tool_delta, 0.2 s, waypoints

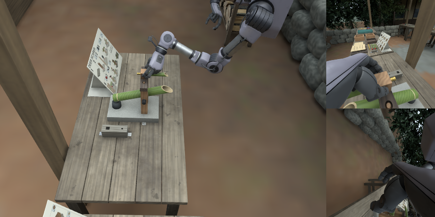R 376 986 1595, -45 83 -33, 63 3 -78, 63, tips 15 8 124, 24 86 125, 5 86 126, -11 40 66, -27 38 60. L -56 987 1087, -53 85 0, 0 0 100, 33, tips 15 -22 124, 23 -70 125, 5 -70 125, -12 -43 56, -28 -40 50. Base. Camera 1327, 4 76 64, 100 -5 0

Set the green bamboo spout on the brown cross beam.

R500500500t500500500i500501500m500500500r500501499l499500499 L499500501500500500486t502477493i500512496m500512496r500500500l500500500 B500500500
